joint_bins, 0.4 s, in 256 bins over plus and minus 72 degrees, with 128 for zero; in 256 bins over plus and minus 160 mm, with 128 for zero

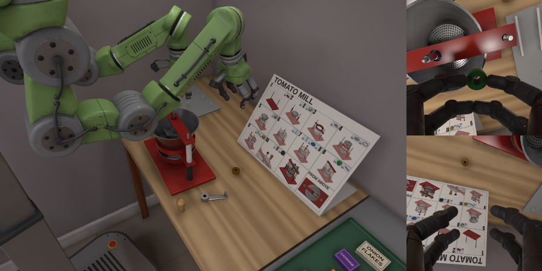R joints 16 -16 81 65 126 147 18, 524 -303 302, 31 0 -95, 0 100 0, 44, tips 19 -30 146, 18 30 146, -18 30 146, -18 -30 146. L joints -38 11 58 48 110 160 22, 471 -104 240, 1 -1 -100, 58 81 0, 21, tips 18 21 131, 18 -16 131, -18 -7 128, -18 6 128. Torso joints 839. Base. Camera -96 -740 794, 55 52 -65, 68 -73 0

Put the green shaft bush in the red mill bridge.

128 128 128 128 128 128 128 88 128 128 128 128 128 128 128 128 128 128 128 128 118 129 136 122 122 135 147 13 128 128 128 128 128 128 128 128 128 128 128 128 128 128 128 128
